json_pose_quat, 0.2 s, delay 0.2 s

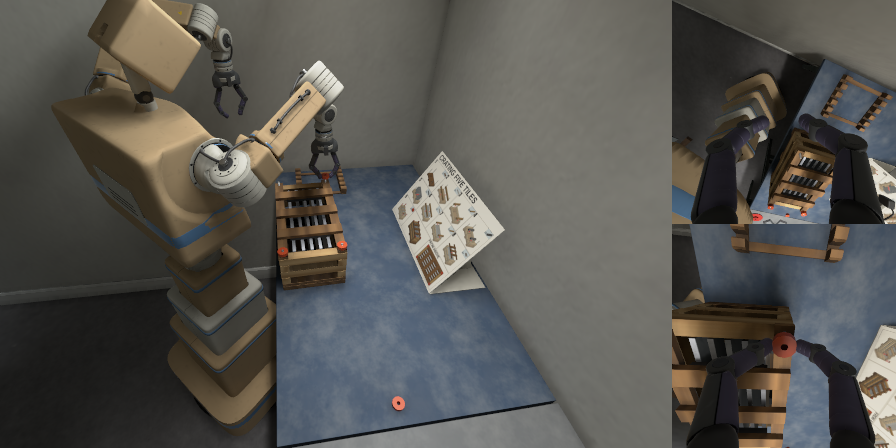R 467 -155 187, 1 -1 -100, 75 -66 2, 22, tips 0 -19 145, 0 19 146. L 380 209 350, 0 0 -100, 94 -34 0, 34, tips 0 26 146, 0 -25 146. Base. Camera -279 -758 821, 59 44 -68, 61 -79 2
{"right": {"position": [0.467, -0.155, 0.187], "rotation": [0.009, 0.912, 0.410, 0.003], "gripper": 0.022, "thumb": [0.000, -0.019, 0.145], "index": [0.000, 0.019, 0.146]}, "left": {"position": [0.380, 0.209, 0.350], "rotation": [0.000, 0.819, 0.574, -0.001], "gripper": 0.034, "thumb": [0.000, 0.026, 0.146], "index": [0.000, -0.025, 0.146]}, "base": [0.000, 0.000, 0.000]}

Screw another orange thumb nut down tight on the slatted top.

{"right": {"position": [0.467, -0.155, 0.185], "gripper": 0.007, "thumb": [0.000, -0.002, 0.139], "index": [0.000, -0.005, 0.135]}, "left": {"thumb": [0.000, 0.025, 0.145]}}
